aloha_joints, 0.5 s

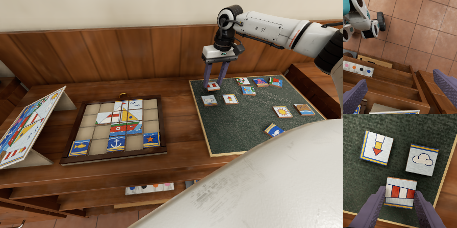R joints 86 63 -87 76 -92 89 -149, 506 -464 50, 0 0 -100, 31 95 0, 55. L joints 168 77 -128 121 -56 115 -134, 279 359 284, 0 0 -100, 0 100 0, 128. Torso joints 362. Base. Head -30 50. Camera 137 -39 467, 56 -32 -77, -50 -87 0
[2.929, 1.343, -2.240, 2.107, -0.982, 2.000, -2.343, 1.00, 1.500, 1.102, -1.522, 1.318, -1.599, 1.546, -2.608, 0.43, 0.362, 0.000, 0.000, 0.000, -0.522, 0.871]

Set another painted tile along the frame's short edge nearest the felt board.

[2.929, 1.344, -2.240, 2.108, -0.982, 2.000, -2.343, 1.00, 1.533, 0.987, -1.540, 1.527, -1.594, 1.572, -1.698, 0.35, 0.362, 0.000, 0.000, 0.000, -0.519, 0.870]
